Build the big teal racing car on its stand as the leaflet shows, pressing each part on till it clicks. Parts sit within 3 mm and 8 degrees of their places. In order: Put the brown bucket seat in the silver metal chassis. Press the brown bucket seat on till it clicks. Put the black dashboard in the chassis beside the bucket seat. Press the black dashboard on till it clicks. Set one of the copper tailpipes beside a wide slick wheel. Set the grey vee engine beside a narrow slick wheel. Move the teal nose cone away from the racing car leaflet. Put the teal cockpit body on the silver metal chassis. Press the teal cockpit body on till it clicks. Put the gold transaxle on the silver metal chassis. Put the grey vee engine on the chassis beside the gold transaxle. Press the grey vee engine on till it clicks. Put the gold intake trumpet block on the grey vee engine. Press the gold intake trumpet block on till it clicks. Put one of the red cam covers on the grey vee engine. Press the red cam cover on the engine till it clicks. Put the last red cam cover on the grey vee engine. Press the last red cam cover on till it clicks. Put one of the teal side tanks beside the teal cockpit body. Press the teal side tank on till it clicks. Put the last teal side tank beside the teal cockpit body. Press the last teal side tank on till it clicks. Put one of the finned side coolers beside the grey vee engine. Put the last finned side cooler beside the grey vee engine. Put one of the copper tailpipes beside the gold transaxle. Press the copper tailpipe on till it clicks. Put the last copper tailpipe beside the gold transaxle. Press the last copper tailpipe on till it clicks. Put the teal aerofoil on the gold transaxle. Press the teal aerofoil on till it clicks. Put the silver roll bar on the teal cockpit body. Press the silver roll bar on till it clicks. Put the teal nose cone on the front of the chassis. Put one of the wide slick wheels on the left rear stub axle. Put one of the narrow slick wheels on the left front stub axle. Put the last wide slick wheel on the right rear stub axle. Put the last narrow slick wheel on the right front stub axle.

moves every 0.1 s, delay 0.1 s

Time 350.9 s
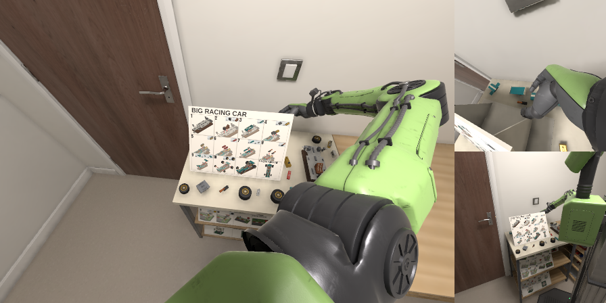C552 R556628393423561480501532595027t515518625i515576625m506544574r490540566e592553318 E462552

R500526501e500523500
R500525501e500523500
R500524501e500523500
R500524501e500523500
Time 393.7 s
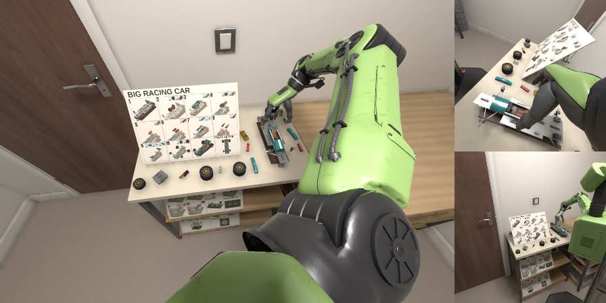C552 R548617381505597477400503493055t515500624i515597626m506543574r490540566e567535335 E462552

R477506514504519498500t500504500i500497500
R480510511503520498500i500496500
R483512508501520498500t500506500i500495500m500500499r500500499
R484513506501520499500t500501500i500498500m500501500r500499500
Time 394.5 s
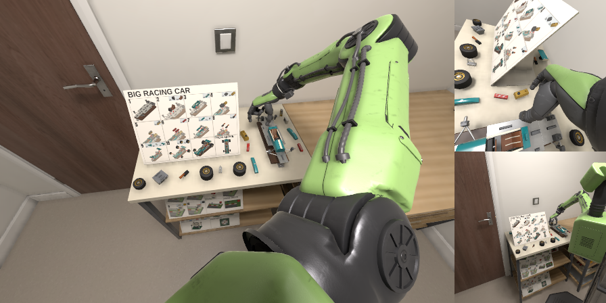C552 R532625388498598480412507547041t515509625i515585626m506544574r490540566e569533333 E462552

R488511503500519501500
R488510502500520502500
R489508501501520502500
R489507500501519503500
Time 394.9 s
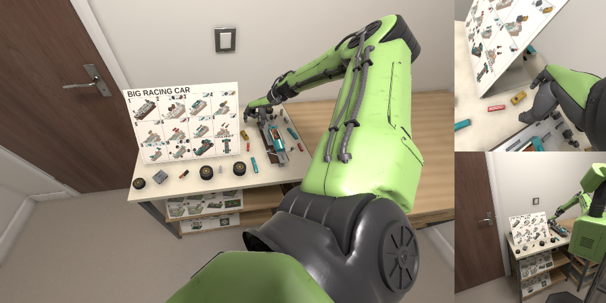C552 R527630389491598481428506569044t515507624i515587626m506543574r490540567e570533333 E462552

R490506500501519503500
R490505500501518504500
R492504500501516504500
R494502499501514503500
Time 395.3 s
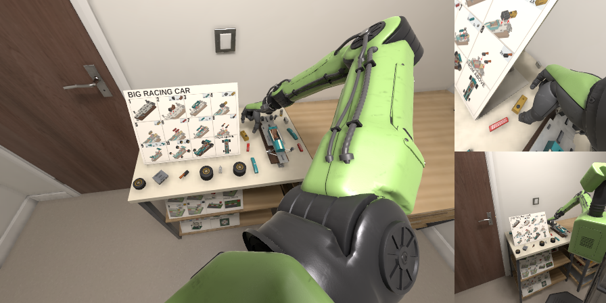C552 R523632390481597486449503586044t515506624i515587626m506543574r490540567e571534332 E462552

R495501499501510503500
R497501499500507502500
R498501500
R499500500500501500500
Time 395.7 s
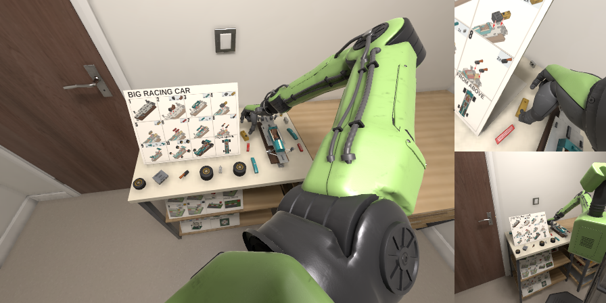C552 R521633390476597490461500592044t515506624i515587626m506543574r490540567e572534332 E462552

hold
hold
R500502500
R500508500e501509500
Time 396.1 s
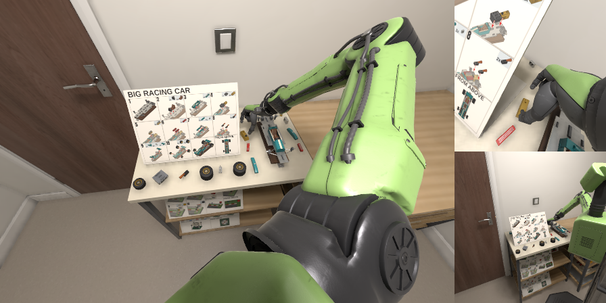C552 R521633390476597490461500592044t515506624i515587626m506543574r490540567e572534332 E462552

R500517500e500517500
R500524500e499522501
R500526500e498523501
R499524500e500523500
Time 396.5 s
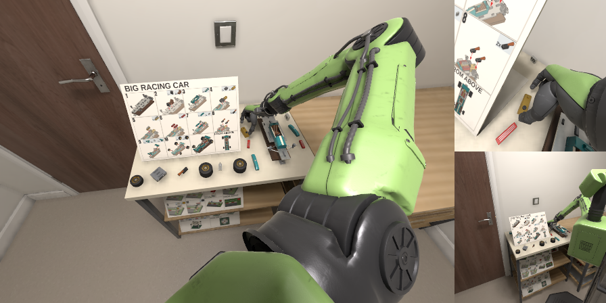C552 R521633389477597490461501592044t515506624i515587626m506543574r490540567e572534332 E462552

R499517500e501519499
Re501509499
R500501500
hold
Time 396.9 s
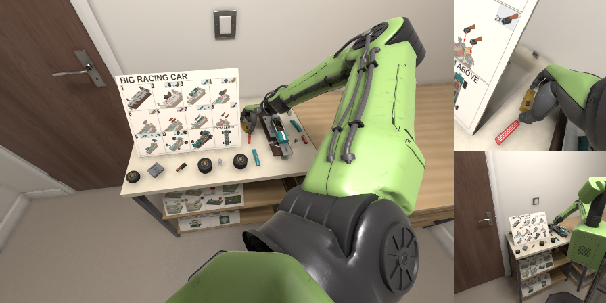C552 R521633390476597490461500592044t515506624i515587626m506543574r490540567e572534332 E462552

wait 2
Rt500504500i500496500
R500500500t500505500
Ri500496500
Rt500504500i500495500
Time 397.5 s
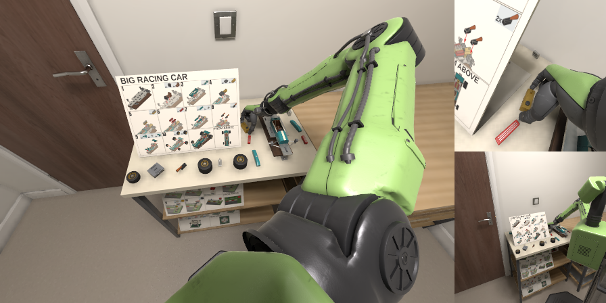C552 R521633390476597490461500592038t515510624i515583626m506543574r490540567e572534332 E462552

Rt500503500i500495500
Rt500503500i500495500
Rt500503500i500495500
Rt500504500i499500500
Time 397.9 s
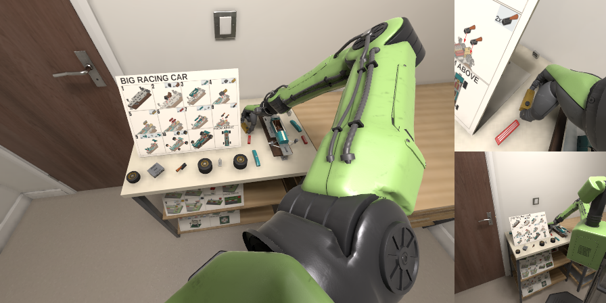C552 R521633390476597490461500592033t515513625i515578626m506543574r490540567e572534332 E462552

Rt500508499i500492499m500500499r500500499
Rt502525495i503476494m500500497r500500497
Rt503538488i505460486
Rt504542486i506458484m500500497r500500497
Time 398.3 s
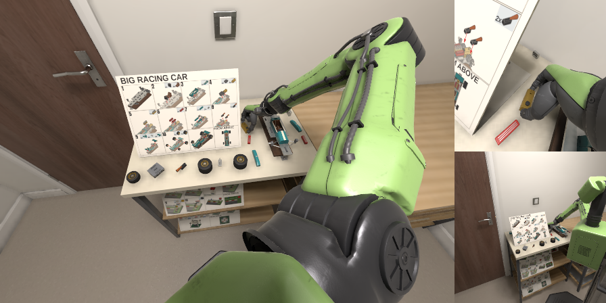C552 R521633390476597490461500592029t515516624i519577626m506543572r490540564e572534332 E462552

Rt504542485i502457482m500500497r500500497
Rt508541486m500500497r500500497
Rm500500497r500500497
Rt508541485m500500497r500500497
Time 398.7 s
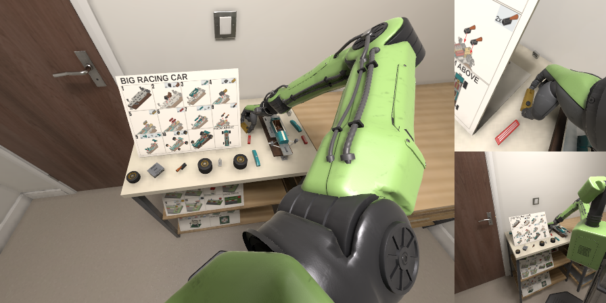C552 R521633390476597490461500592028t514517624i517577625m506543568r490540561e572534332 E462552

hold
Ri504457483m500500497r500501497
R500496500e501496500
R500488500e501489500
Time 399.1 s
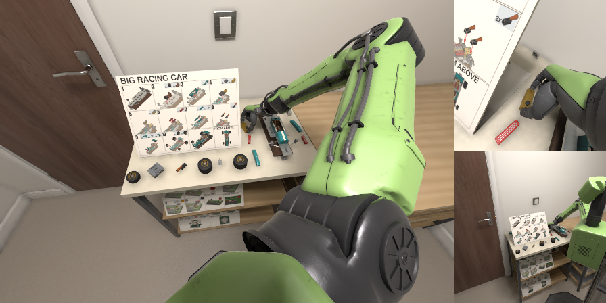C552 R521633390476597490461500592028t517517624i515577625m506543565r490541557e572534332 E462552

R500479500m500501498r500501499e501481499
R500473499e502477499
R500470499e504477498
R500472499e503477499
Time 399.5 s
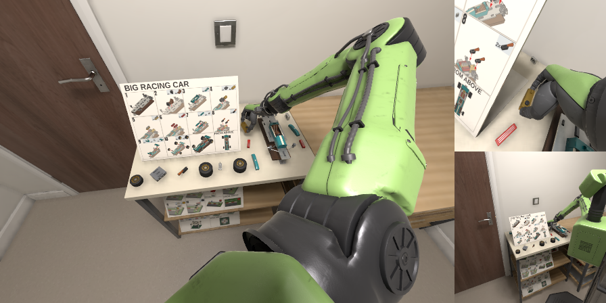C552 R521632390475596490461500592029t517517624i515577625m506544563r490542556e572534332 E462552

R500473499e501477499
R501475498e500477500
R501475498e500477500
R501478498t502541485m500501500r500501499e499477501
